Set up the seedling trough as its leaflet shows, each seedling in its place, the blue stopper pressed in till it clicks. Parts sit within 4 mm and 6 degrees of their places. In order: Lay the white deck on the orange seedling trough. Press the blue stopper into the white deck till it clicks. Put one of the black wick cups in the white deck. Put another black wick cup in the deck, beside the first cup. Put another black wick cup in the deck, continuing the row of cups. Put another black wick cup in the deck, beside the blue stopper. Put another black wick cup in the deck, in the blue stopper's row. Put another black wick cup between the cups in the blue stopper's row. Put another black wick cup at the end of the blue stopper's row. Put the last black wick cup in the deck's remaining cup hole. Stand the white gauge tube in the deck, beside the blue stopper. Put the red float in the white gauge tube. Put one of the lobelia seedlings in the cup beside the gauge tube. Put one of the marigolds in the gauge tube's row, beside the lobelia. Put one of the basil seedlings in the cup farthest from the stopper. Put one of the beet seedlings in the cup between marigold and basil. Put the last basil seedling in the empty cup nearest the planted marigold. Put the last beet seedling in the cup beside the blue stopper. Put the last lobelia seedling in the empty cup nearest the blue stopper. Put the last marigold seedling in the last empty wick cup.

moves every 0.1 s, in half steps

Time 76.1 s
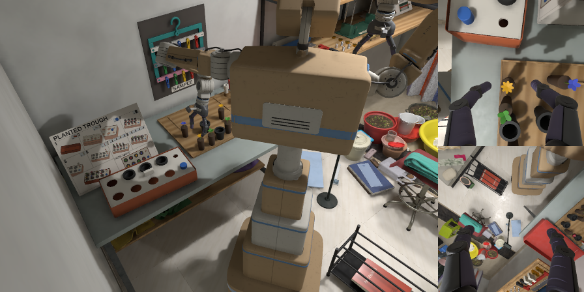C542 R642647542500600500405500531126t500426646i500574647e671579495 L459745563476595480435500576070t500544646i500457647e440645566

L587496559500512500500e579504576
L585496559500512500500e587496571
L577498554500510500500e583498557
L568498547502510500500e571500542
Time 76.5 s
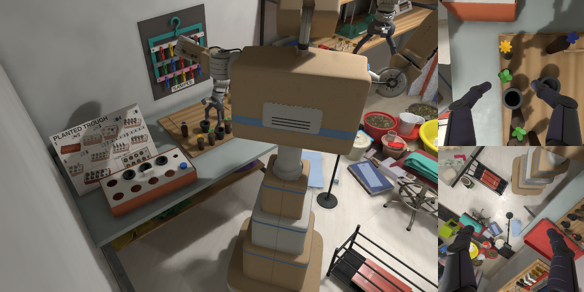C542 R642647542500600500405500531126t500426646i500574647e671579495 L479745577474595482443500582070t500544646i500457647e458645580

L552502534502508498500e556506528
L535504522
L517506510500502500500
L504506502
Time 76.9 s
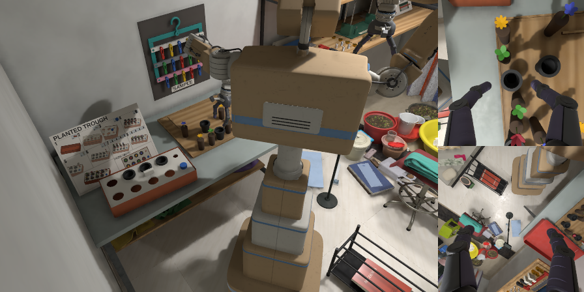C542 R642647542500600500405500531126t500426646i500574647e671579495 L487746583474595483446500584070t500544646i500457647e466646585

hold
hold
hold
L500498498
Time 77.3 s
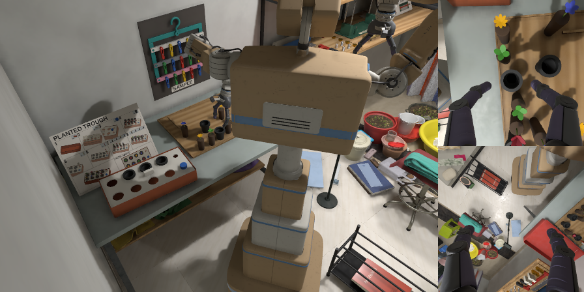C542 R642647542500600500405500531126t500426646i500574647e671579495 L487747583474595483446500584070t500544646i500457647e467646585

hold
L500514496
L500532496
L500534498
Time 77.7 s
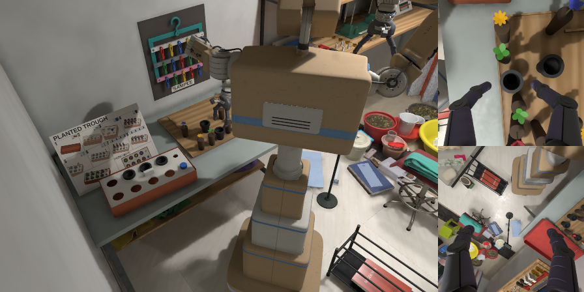C542 R642647542500600500405500531126t500426646i500574647e671579495 L487749583474595483446500584070t500544646i500457647e468649585

L500520498
L500522498
L500536498502502498500t500497500i500502500
L500538498t500495500i500505500
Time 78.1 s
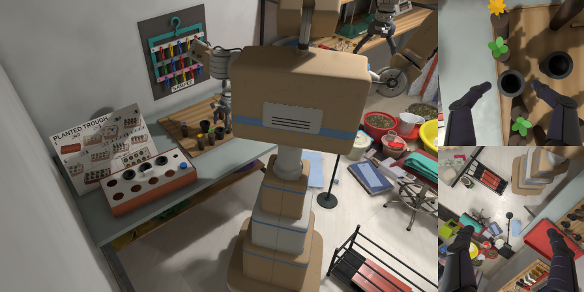C542 R642647542500600500405500531126t500426646i500574647e671579495 L487757583474595483447500585070t500543646i500457647e469653584

L500526498t500495500
L500512498t500495500i500505500
L500504496t500495500i500505500
Lt500495500i500505500
